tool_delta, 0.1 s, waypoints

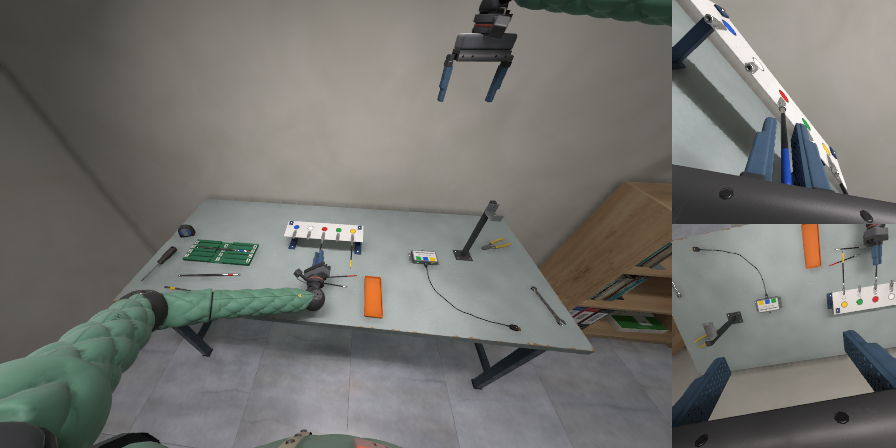R 328 139 637, 0 100 0, -100 0 4, 110. L -75 760 647, 5 -7 100, 77 -63 -8, 16. Camera 880, 0 67 74, 100 0 0

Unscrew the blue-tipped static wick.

R501500500500500500500 L500500500495499560500
